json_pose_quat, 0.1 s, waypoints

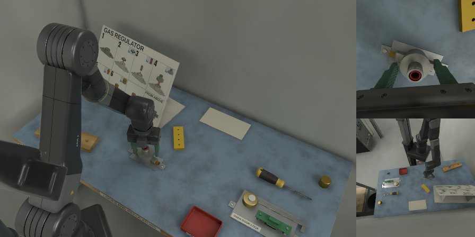R 297 -341 44, -1 0 -100, -56 -83 0, 71. Base. Camera -412 -144 1010, 62 -29 -73, -42 -91 0
{"arm": {"position": [0.297, -0.341, 0.044], "rotation": [0.001, -0.957, 0.291, 0.003], "gripper": 0.071}, "base": [0.000, 0.000, 0.000]}

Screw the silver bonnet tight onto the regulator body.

{"arm": {"position": [0.297, -0.340, 0.043], "rotation": [0.001, -0.999, 0.054, 0.004]}}
